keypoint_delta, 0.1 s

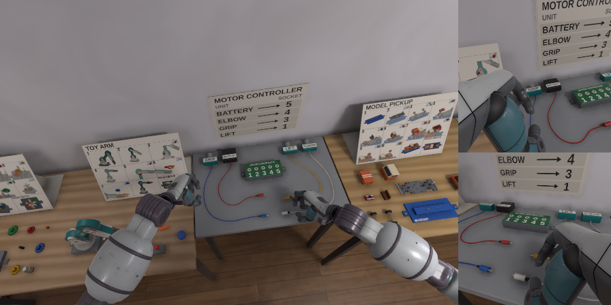R 203 1027 364, -52 85 -6, -10 0 99, 11, tips 24 36 133, 26 80 135, 8 55 93. L -191 890 396, 44 89 8, 17 0 -98, 11, tips 24 -36 133, 26 -80 135, 9 -54 93. Base. Camera 1077, -7 83 55, 100 8 0

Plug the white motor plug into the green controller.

R477525506499500505499500496t500500500i500500500m500500501 L500500500499500505501500496t500500499i500500500m500500500 B500500500
